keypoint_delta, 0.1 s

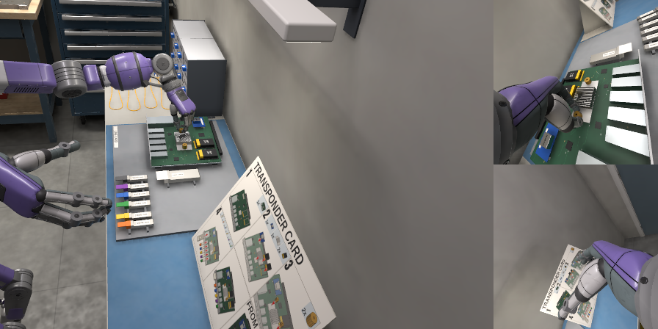R -195 401 454, 72 27 65, 57 30 -76, 96, tips 15 -12 123, 21 106 124, 4 106 125, -13 107 122. L -140 761 1143, 0 100 0, -81 0 59, 3, tips 14 -34 123, 17 -58 125, 7 -45 63, -10 -43 55. Base. Camera 815, 7 61 79, 99 -11 0

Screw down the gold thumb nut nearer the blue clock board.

R500500500 L500500500504501497497501502t502492497i501508497m500500500r500500500 B500500500
